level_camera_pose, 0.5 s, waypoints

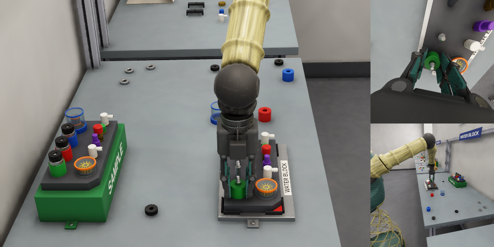R 69 764 1001, 0 100 -1, 100 0 -7, 31. Camera 1684, -3 52 85, 100 5 0
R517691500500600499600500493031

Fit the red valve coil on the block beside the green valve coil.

R517691500500600499600500493046
